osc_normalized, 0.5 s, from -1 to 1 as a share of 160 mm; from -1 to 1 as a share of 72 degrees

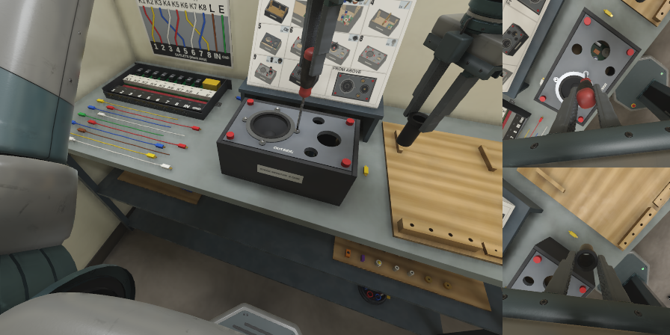R 594 -170 1036, 0 0 -100, -86 -51 0, 41. L 593 67 1108, 0 0 -100, -74 -67 0, 28. Base. Camera 128 26 1321, 60 22 -77, 34 -94 0

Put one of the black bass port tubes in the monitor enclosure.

[0.000, 0.000, 0.000, 0.000, 0.000, 0.000, 0.52, -0.003, 0.006, 0.006, 0.001, 0.000, -0.816, 0.71, 0.000, 0.000, 0.000]
